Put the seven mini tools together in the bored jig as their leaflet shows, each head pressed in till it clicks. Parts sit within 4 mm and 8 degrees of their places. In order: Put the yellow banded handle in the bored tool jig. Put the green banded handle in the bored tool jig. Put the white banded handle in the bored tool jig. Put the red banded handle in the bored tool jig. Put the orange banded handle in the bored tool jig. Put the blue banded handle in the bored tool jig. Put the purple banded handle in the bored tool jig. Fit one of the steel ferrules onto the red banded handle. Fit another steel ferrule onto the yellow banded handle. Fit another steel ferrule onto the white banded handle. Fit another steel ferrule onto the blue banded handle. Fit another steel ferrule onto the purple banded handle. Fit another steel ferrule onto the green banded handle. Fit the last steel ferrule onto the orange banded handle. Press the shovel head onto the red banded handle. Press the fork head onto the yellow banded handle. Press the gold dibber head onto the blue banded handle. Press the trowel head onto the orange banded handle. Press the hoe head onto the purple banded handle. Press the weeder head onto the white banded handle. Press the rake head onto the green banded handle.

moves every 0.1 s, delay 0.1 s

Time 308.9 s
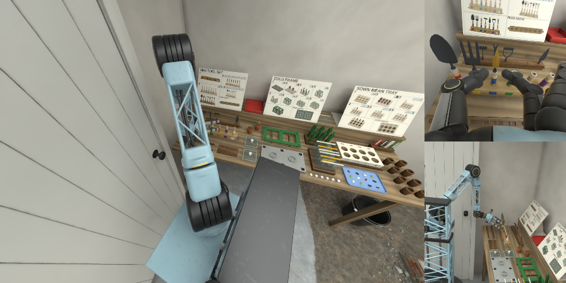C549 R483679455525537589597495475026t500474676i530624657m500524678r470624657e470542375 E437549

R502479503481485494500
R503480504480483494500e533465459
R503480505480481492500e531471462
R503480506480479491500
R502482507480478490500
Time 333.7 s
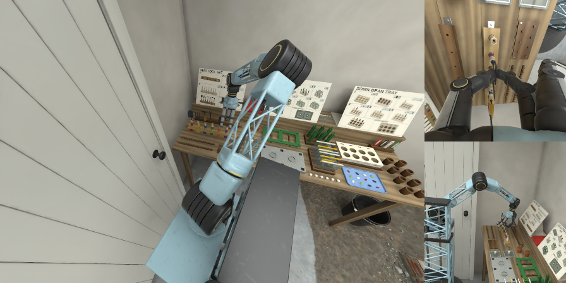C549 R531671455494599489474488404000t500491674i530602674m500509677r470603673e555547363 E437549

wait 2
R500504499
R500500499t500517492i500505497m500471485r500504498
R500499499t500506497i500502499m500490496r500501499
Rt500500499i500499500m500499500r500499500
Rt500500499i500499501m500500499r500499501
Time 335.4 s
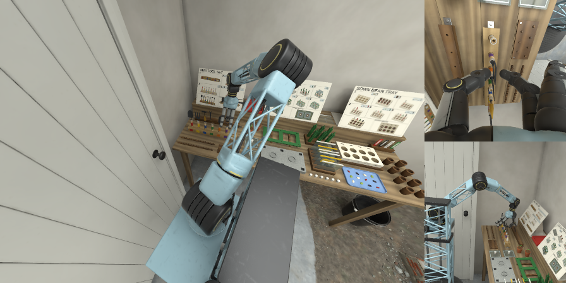C549 R531671454494599489474488404018t500478676i530614666m500519678r470617663e555546363 E437549

R500486501r500505495
R496478505t500503499i500503497m500496499r500502498
R490475513t500501500i500504497m500500501r500503497
R480479529i500505496r500503497
R471486542500500499500i500504496e484518530
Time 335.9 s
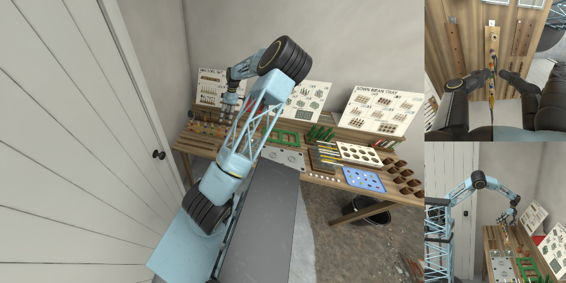C549 R529662457494599489474488404015t500479675i530621660m500518678r470620661e553544362 E437549

R465496550
R463504553m500500499r500503497
R463512553501500499500i500504496r500503497
R464520551r500503497
R466531547r500506494
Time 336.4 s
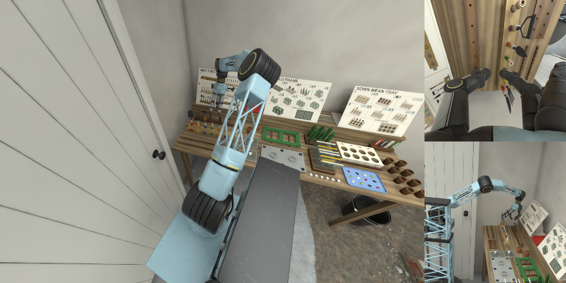C549 R511660482495599489474488404017t500479676i530621660m500519678r470618663e541559383 E437549

R470539542502500499500
R478544531
R486543519i500504496
R494532509501500499500
R498520504e499512504
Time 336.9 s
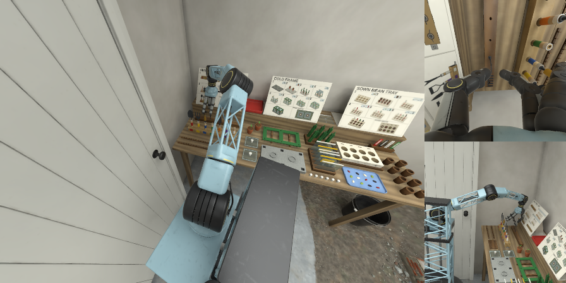C549 R498680501496599489474488404017t500479676i530622659m500519678r470619662e527582400 E437549

R499509501e502504500
R501504499e503501499
R500502500
R499502500
hold
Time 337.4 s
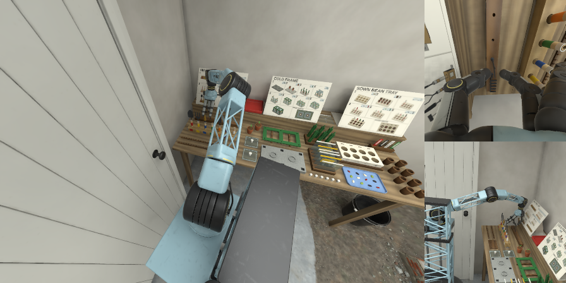C549 R497685503497599490474489404017t500479676i530622659m500519678r470619662e526585402 E437549

hold
hold
R500505500
R500511499
R499516499
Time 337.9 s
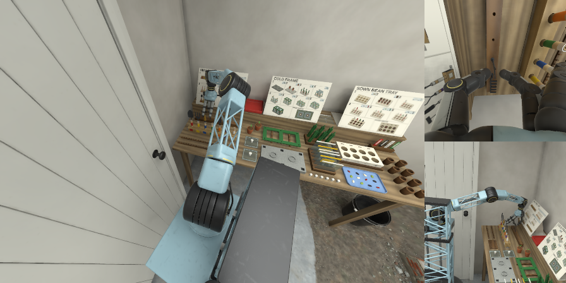C549 R497687503497599490474489404017t500479676i530622659m500519678r470619662e526586402 E437549

R499517500
R500514500
R500509500t500501500i500503497m500499500
R500505500t500505500m500496500
R500503500
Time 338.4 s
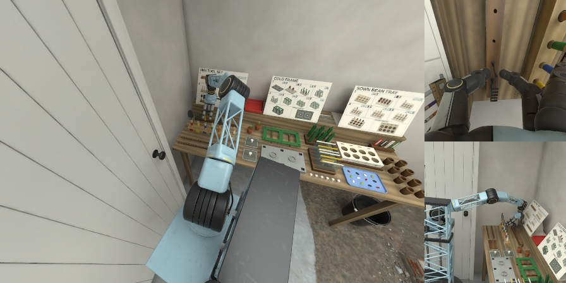C549 R497694503497599489474489404016t500479676i530622660m500519678r470619662e526589403 E437549

R500502500t500505500i500503497m500496500
Rt500505500m500496500
Rt500505500m500496500
Rt500505500m500496500
Rt500505500m500496500
